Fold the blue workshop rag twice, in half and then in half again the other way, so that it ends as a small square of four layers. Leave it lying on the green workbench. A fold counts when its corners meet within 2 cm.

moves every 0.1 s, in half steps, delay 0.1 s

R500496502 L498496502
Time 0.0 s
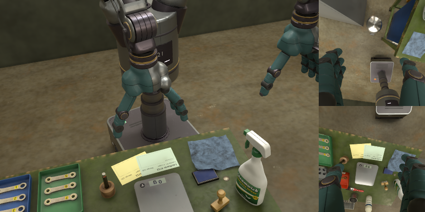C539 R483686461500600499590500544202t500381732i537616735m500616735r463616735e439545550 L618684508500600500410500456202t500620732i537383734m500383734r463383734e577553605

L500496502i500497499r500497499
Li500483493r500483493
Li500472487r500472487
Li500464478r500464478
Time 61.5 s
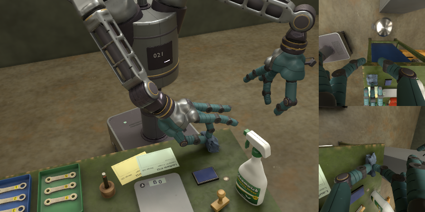C539 R532728479562577518574436520000t500484731i537636728m500512733r463625732e426584526 L604706501487599493527497404043t500537732i537336706m500466735r463336707e521598565

R473510494
R475508496
R488502498
R494500501
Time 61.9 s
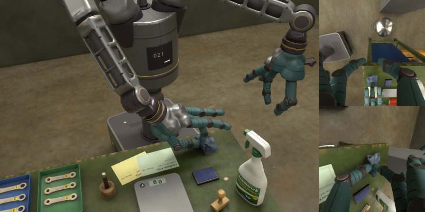C539 R527731477563576517573435520000t500484731i537636728m500512733r463625732e422586525 L604706501487599493527497404043t500537732i537336706m500466735r463336707e522598565

hold
hold
hold
hold
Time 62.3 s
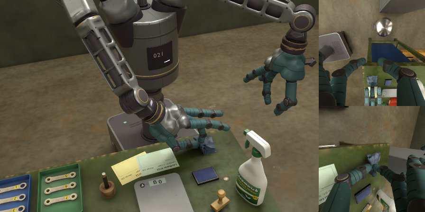C539 R527731477563576517574435520000t500484731i537636728m500512733r463625732e422586525 L604706501487599493527497404043t500537732i537336706m500466735r463336707e521598565

R503496504
hold
hold
hold
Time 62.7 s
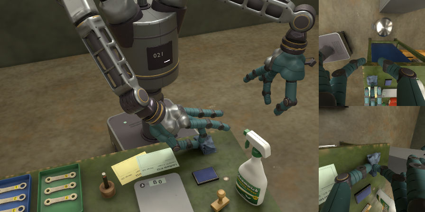C539 R527731477563576517574435520000t500484731i537636728m500512733r463625732e423586525 L604706501487599493527497404043t500537732i537336706m500466735r463336707e521598565

R503494504i500507495m500469484
R505492503t500513494i500513491m500479489r500510495
R507490505t500500498i500521485m500497497r500522488
R507490505t500491501m500509501r500534479
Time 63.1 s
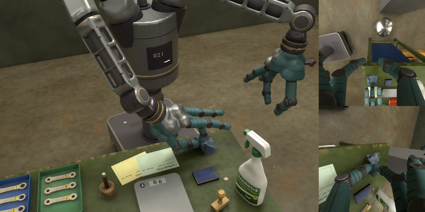C539 R528731477563576517574435520000t500484730i537644723m500512733r463635727e423585526 L604706501487599493527497404043t500537732i537336706m500466735r463336707e521598565

R507490505t500489502m500512502r500525483
R505490503t500492502m500509503r500516487
R494486501t500492501i500506494m500508501
R482480499500498502500t500497500i500506494m500503500
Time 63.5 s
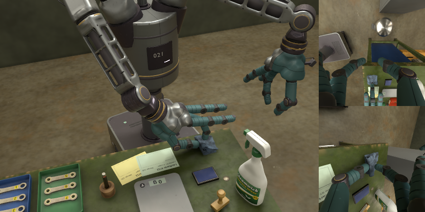C539 R528729478563576517574435520019t500475732i537655715m500522735r463658712e423585526 L604706501487599493527497404043t500537732i537336706m500466735r463336707e521598565

R475468496497498509500t500493500i500506494m500507500r500506494
R481458497494500517500t500489500i500505495m500511500r500506494
R496454503492500527500t500484500i500506495m500516500
R507456507491498534500t500482500m500518500
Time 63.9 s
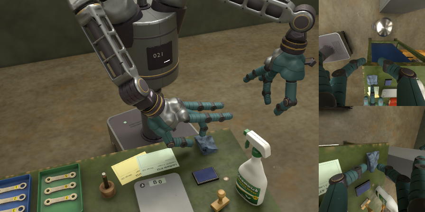C539 R524724476557581515578441521039t500465732i537653716m500533735r463659712e424578528 L604706501487599493527497404043t500537732i537336706m500466735r463336707e522598565

R519462507491498538500t500482500m500518500 L503498504
R521468505491498538500t500481500i500506494m500518500
R525474506489498538500t500481500i500506494m500517500
R527476506490498538500t500483500m500515500
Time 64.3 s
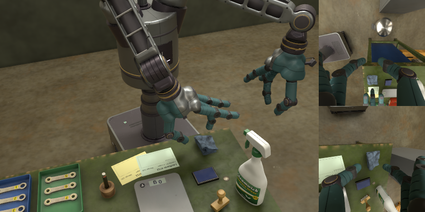C539 R526718477537592510589462524083t500443732i537655715m500555735r463659712e443563536 L604706501487599493527497404043t500537732i537336706m500466735r463336707e522598565

R531478507490500538500i500504496m500510500
R531480507490500538500i500505496e643494549 L501496504
R529484508489498536500e635504549
R527486508489498534500i500507494e617514541
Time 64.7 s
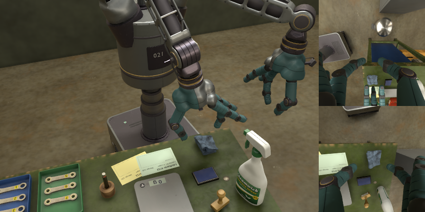C539 R531714478514599504596486525109t500430732i537655715m500567735r463659712e467557546 L604706501487599493527497404043t500537732i537336706m500466735r463336707e521597565

R521490507492498527500i500506494e587520529
R515490504494500517500i500506494e564520521
R505494503495500509500e536516509
Ri500504497
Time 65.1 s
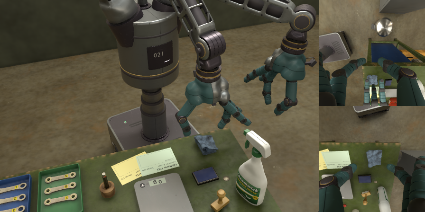C539 R534712478498600500597502526109t500430732i537657713m500567735r463659712e485558553 L604706501487599493527497404043t500537732i537336706m500466735r463336707e521597565

hold
R500496502i500506494
Rt500503500i500505495m500497500r500506495
R503500504500500502500t500508500m500492500
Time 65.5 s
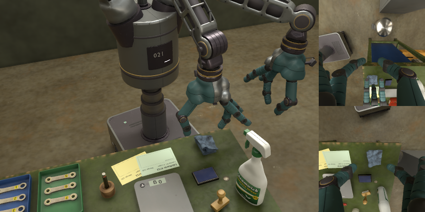C539 R534712478497600499596503526109t500430732i537661710m500567735r463659712e485558554 L604706502487599493527497404043t500537732i537336706m500466735r463336707e521597565

R503504506t500512500m500488500
R507510507t500512500m500488500
R509514507498500502500t500512500m500488500
R512518510499500504500t500512500m500488500
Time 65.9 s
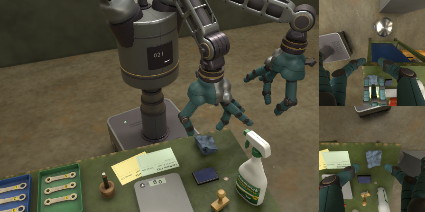C539 R535714479496600499596504526085t500442732i537664707m500555735r463663708e487560554 L604706501487599493527497404043t500537732i537336706m500466735r463336707e521597565

R512520512499500504500t500512500m500488500
R512518510497500505500t500512500m500487500
R512516510497498505500t500513500m500487500
R512516512499498504500t500513500m500487500
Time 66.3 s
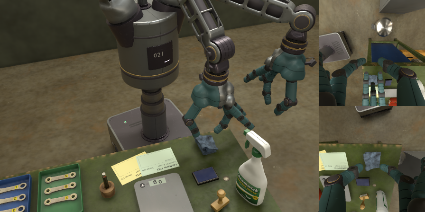C539 R538719480493600498596508526055t500456732i537664707m500539735r463663708e491563554 L604706501487599493527497404043t500537732i537336706m500466735r463336707e521597565

R512516510499500504500t500513500m500487500
R507512507t500513500m500487500
R505508505t500513500m500494500
R503502504t500506500m500494500
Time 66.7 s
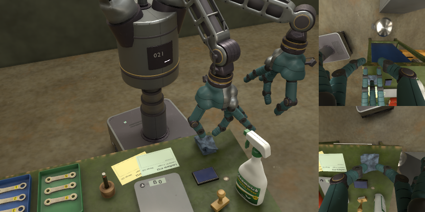C539 R540723482490599498596510526021t500473732i537664707m500523735r463663708e496566555 L604706501487599493527497404043t500537732i537336706m500466735r463336707e521597565

R501498504500500500500m500498499
Rt500504498i500498502m500492497r500499500
Rt500503500i500501500m500497500r500501499
Rt500505500m500497501
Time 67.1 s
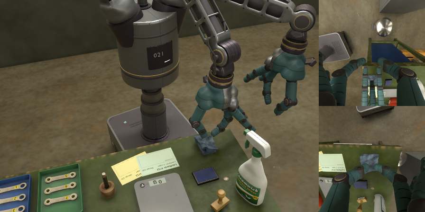C539 R540723482490599498596510526011t500478731i537664707m500517733r463659711e496566555 L604706502487599493527497404043t500537732i537336706m500466735r463336707e521597565

Rm500498501r500505495
Rt500505500m500495500
Rt500505500m500495500
Rt500505500m500495500
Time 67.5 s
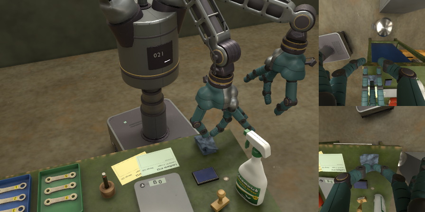C539 R540723482490599498596510526003t500482732i537665706m500514735r463659712e496566555 L604706502487599493527497404043t500537732i537336706m500466735r463336707e521597565

R500498502t500505500m500496500
R500508502t500503499i500499501m500495498r500506495
R498520502t500511495i500495505m500482492r500502498
R498530502t500507497i500490508m500488495r500490508
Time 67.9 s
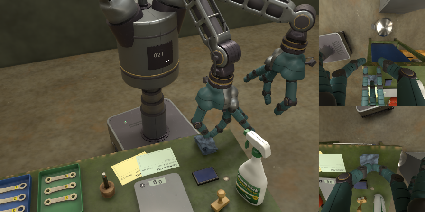C539 R540725482490599498596510526000t500486732i537664707m500510734r463659711e497568555 L604706501487599493527497404043t500537732i537336706m500466735r463336707e521597565

R498534502t500502499i500488510m500496499r500486510
R498530502t500501499i500491507m500497499r500494504
R498522500i500499500r500503498
R498516502t500506498i500504497m500491496r500510492
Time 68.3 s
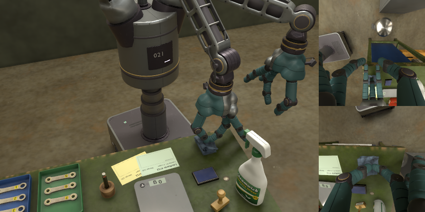C539 R540731482490599498596511526000t500485732i537647721m500510735r463642724e498571553 L604706501487599493527497404043t500537732i537336706m500466735r463336707e521597565

R498512502t500514494m500478490r500509493
R498506502t500522489i500504497m500467482r500501499
R498500502t500523489i500499501m500466482r500489507
Ri500496502m500467482r500489507
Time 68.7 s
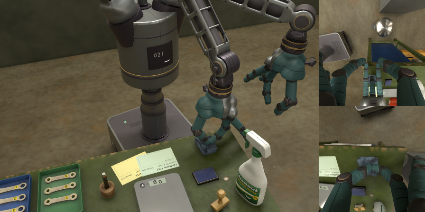C539 R540734482490599498596510526000t500487731i537647721m500508734r463650718e498573553 L604706502487599493527497404043t500537732i537336706m500466735r463336707e521597565

Ri500497502r500489507
R498498502i500496502r500490506
R498490502i500493504r500491505
R496482501
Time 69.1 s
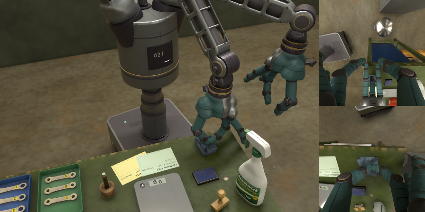C539 R540734482490599498596510526000t500487731i537642724m500508734r463635728e498573553 L604706501487599493527497404043t500537732i537336706m500466735r463336707e521597565

R490480500i500493504r500496502
R486486498i500493504r500496502
R482494499i500494503
R483496496i500496502r500497501
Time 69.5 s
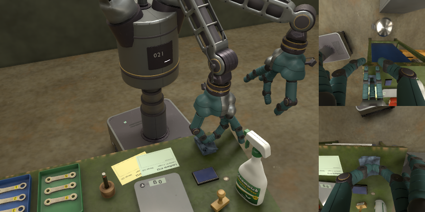C539 R538731481490599497596510526000t500487731i537633729m500509734r463629731e497571553 L604706502487599493527497404043t500537732i537336706m500466735r463336707e521597565

R490496498i500497501
R496496501i500497501r500498500
Ri500497501r500498501
Ri500496501
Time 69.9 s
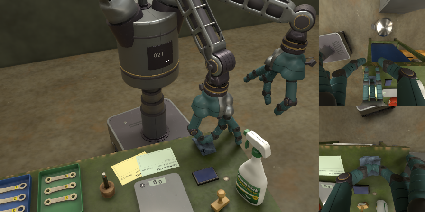C539 R537731481490599498596510526000t500487731i537628731m500509734r463626732e496570552 L604706501487599493527497404043t500537732i537336706m500466735r463336707e521597565

Ri500496501
Rr500499500
hold
R496496501
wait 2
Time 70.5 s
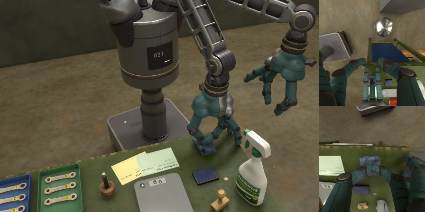C539 R536731481490599498596510526000t500487731i537624732m500509734r463624732e496571552 L604706501487599493527497404043t500537732i537336706m500466735r463336707e521597565

hold
R496502503
R492508501
R492512501
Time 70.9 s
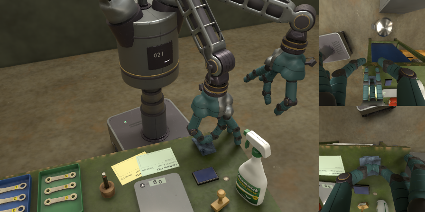C539 R536732481490599498596510526000t500487731i537624732m500509734r463624732e496571552 L604706501487599493527497404043t500537732i537336706m500466735r463336707e521597565

R494512501
hold
Rt500521490i500501500
R494504501t500514493i500507497m500477488r500508496
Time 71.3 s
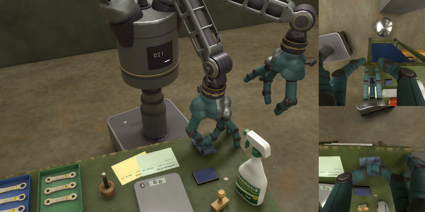C539 R535733481492600498596509526000t500487731i537624732m500509734r463625732e494571551 L604706502487599493527497404043t500537732i537336706m500466735r463336707e521597565

R492502501t500505498i500522488m500492496r500514493
R492502501498500502500t500492501i500526485m500509501r500533479
R494500501t500496501i500522486m500505501r500522486
R490498500500500500500t500491501i500518487m500512501r500520485
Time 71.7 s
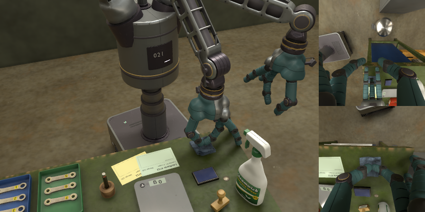C539 R534734480492600498596508526000t500485731i537644722m500510733r463642723e493571550 L604706501487599493527497404043t500537732i537336706m500466735r463336707e522597565

R490498500t500494501i500514489m500510502r500511491
R490498500502500498500t500488501m500515502
R492498501t500492500m500511502r500504497
R490498500t500488500m500516502
